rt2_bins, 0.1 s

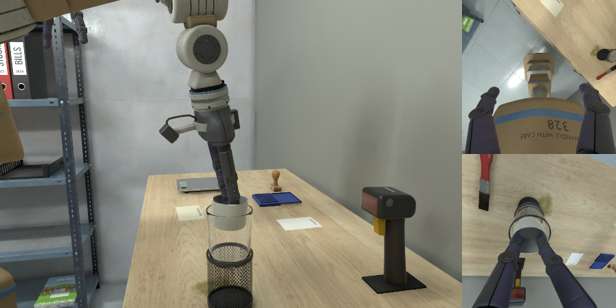R 289 -456 208, 24 -1 -97, 55 83 13, 21, tips 0 -34 157, 0 3 155. L 284 -10 491, 0 0 -100, 0 -100 0, 126, tips 0 75 146, 0 -74 147. Camera -177 -787 375, 81 56 -18, 57 -82 -1

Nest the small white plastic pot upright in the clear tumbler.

0 128 128 120 128 128 128 188 128 128 128 128 128 128 128 128 128 128 128 128 0 128 128 128 128 128 128
